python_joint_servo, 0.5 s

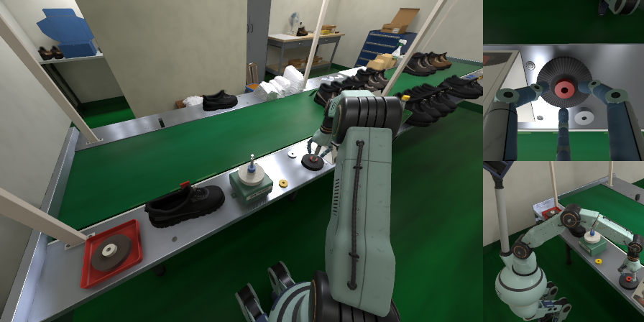R joints 49 40 70 10 62 -112, 387 -460 59, 1 0 -100, 52 86 0, 53, tips 0 -34 146, 30 18 147, -30 17 147. Torso joints 165. Base. Camera 51 169 618, 62 -35 -70, -50 -87 0
arm.servo_j([0.858, 0.695, 1.228, 0.168, 1.089, -1.953])
arm.gripper.move(0.053)
arm.move_thumb(0.000, -0.034, 0.146)
arm.move_index(0.030, 0.018, 0.147)
arm.move_middle(-0.030, 0.017, 0.147)
torso.move(0.165)
base.move(0.000, 0.000, 0.000)

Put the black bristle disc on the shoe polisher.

arm.servo_j([0.852, 0.716, 1.256, 0.172, 1.039, -1.956])
arm.gripper.move(0.037)
arm.move_thumb(0.000, -0.026, 0.147)
arm.move_index(0.022, 0.013, 0.147)
arm.move_middle(-0.022, 0.012, 0.147)
